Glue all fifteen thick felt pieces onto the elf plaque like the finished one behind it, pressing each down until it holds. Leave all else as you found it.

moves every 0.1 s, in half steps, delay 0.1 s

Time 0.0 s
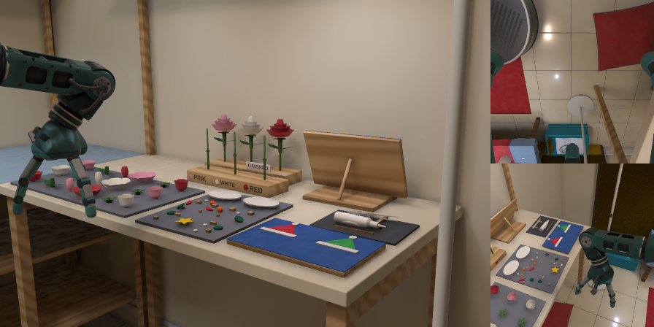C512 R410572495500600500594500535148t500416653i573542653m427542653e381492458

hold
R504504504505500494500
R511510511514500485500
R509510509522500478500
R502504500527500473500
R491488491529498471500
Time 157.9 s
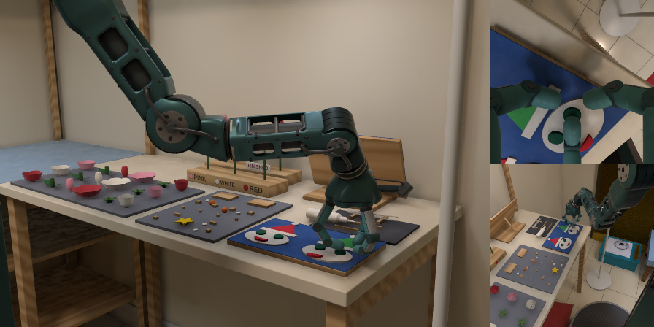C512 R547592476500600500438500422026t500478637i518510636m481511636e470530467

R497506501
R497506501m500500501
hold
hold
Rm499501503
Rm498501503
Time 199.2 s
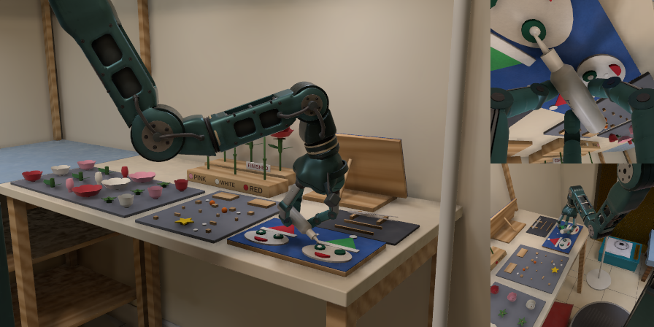C512 R525581495471588537413460528034t500475651i524514653m480512652e461535473

R510498470m499500500
R509508473
R504510484
hold
R500500500498500499500
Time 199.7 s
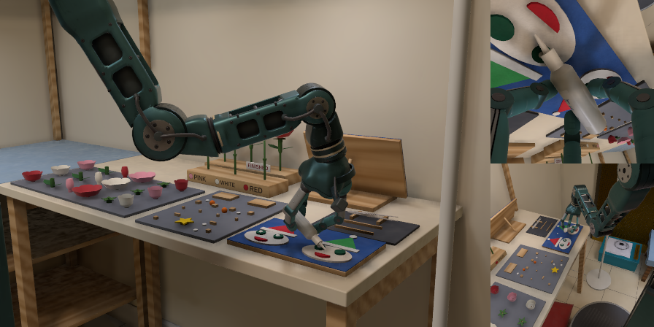C512 R526582490471588537413459528035t500474652i524514653m479512652e463534471

hold
hold
Rt500502499i495497498m501499500
Rt500505498i491495496m506497498
Rt500506498i490494496m507496498
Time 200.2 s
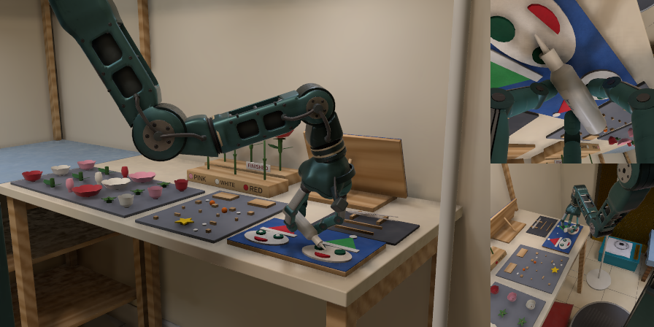C512 R526582490471588537413460528034t500475652i524514653m479512652e463534471

Rm506496497
hold
hold
hold
hold
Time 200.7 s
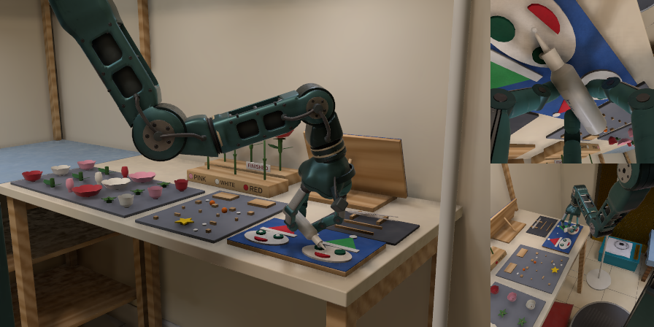C512 R526582490471588537413460528030t500477651i523513652m481511651e463534471

hold
Rt500501499i493496497m503498499
Ri494497498m501499500
Rt500499500i495497498m501500500
Ri496498499m500500501
hold
Rt500499501i496498499m499500500
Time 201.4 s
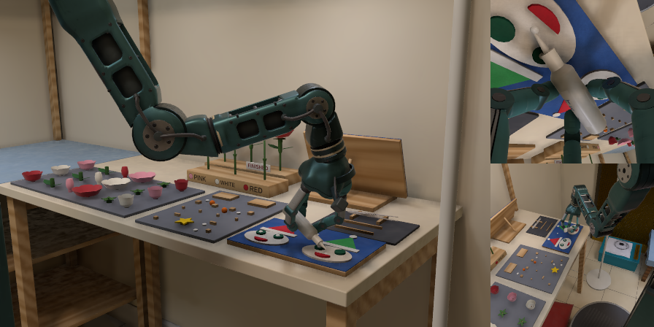C512 R526582490471588537413460528033t500476651i524514653m480512652e463534472

hold
R502498501i497498499
R513492501
R526486500
R531492498m499500500
